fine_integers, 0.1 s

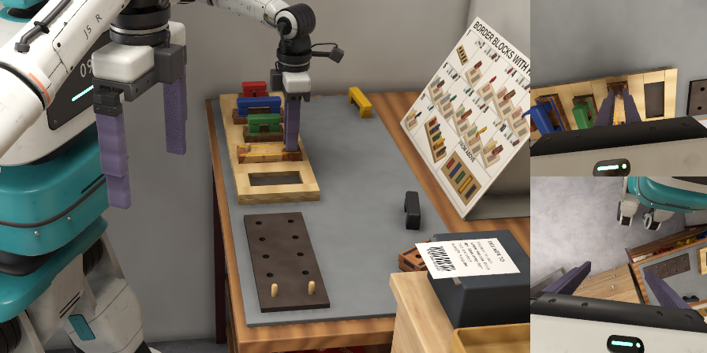R 334 -164 1154, 0 0 -100, 0 100 0, 128. L 303 462 886, 0 0 -100, 48 -88 0, 19. Base. Camera 735 -833 1591, -31 81 -50, 93 36 2
33423,-16406,115379,7,-31413,-11,12800,30267,46189,88585,30421,7759,-8,1874,0,0,0

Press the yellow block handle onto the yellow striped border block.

33417,-16412,115388,7,-31415,-13,12800,30267,46190,88985,30409,7758,-9,1874,-2,-2,-1
